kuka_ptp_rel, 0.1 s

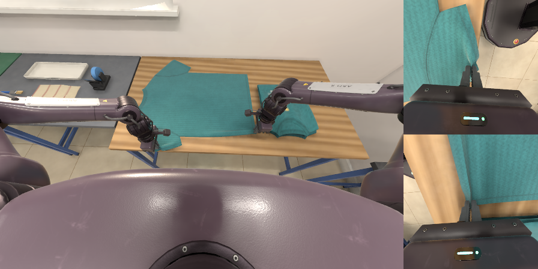R joints 93 48 -126 95 -56 -1 -133, 461 -272 28, 0 0 -100, 100 0 0, 4. L joints 87 57 -122 117 -59 -16 56, 351 240 27, 0 0 -100, -100 -1 0, 4. Torso joints 754. Base. Camera 117 3 663, 44 2 -90, 4 -100 0

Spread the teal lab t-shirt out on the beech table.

R: PTP_REL {A1 -1.05, A2 0.99, A3 1.23, A4 0.90, A5 -0.58, A6 -1.14, A7 -0.19}
R: GRIP(0.0)
L: PTP_REL {A1 -0.43, A2 0.37, A3 -0.37, A4 0.58, A5 0.46, A6 -0.79, A7 -0.03}
L: GRIP(0.0)
SET_torso({t1 3.2})
